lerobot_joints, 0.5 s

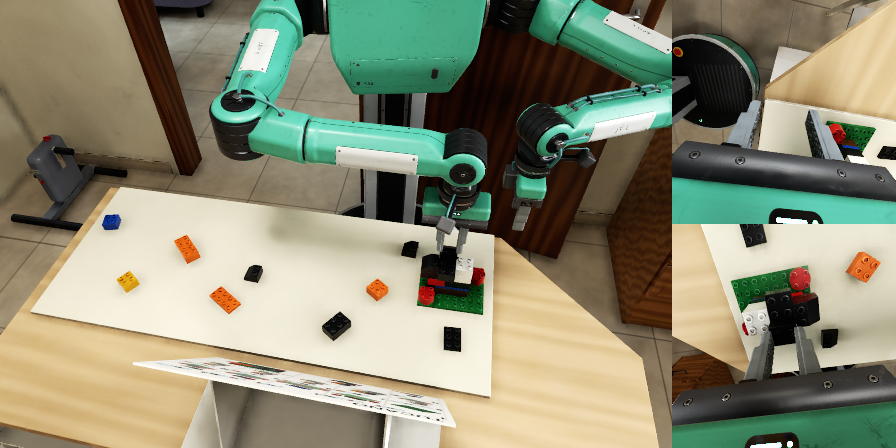R joints 87 9 -91 89 -94 88 90, 557 70 137, 1 1 -100, -18 -98 -1, 24. L joints 71 54 -78 126 79 -93 -30, 455 222 110, 1 0 -100, 98 -18 1, 52. Torso joints 658. Base. Camera 1188 -89 877, -68 -5 -73, -3 100 -5
{"right_j1.pos": 87.1, "right_j2.pos": 9.2, "right_j3.pos": -91.1, "right_j4.pos": 89.3, "right_j5.pos": -93.6, "right_j6.pos": 87.7, "right_j7.pos": 90.4, "right_grip.pos": 22, "left_j1.pos": 71.2, "left_j2.pos": 54.2, "left_j3.pos": -78.2, "left_j4.pos": 126.3, "left_j5.pos": 78.5, "left_j6.pos": -93.3, "left_j7.pos": -29.8, "left_grip.pos": 47, "t1.pos": 658.4, "forward.pos": 0.0, "left.pos": 0.0, "turn_left.pos": 0.0}

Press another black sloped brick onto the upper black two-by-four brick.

{"right_j1.pos": 85.7, "right_j2.pos": 8.9, "right_j3.pos": -92.1, "right_j4.pos": 88.2, "right_j5.pos": -94.7, "right_j6.pos": 86.6, "right_j7.pos": 89.8, "right_grip.pos": 0, "left_j1.pos": 71.1, "left_j2.pos": 54.1, "left_j3.pos": -78.2, "left_j4.pos": 125.9, "left_j5.pos": 78.6, "left_j6.pos": -93.3, "left_j7.pos": -30.1, "left_grip.pos": 47, "t1.pos": 658.1, "forward.pos": 0.0, "left.pos": 0.1, "turn_left.pos": 0.0}
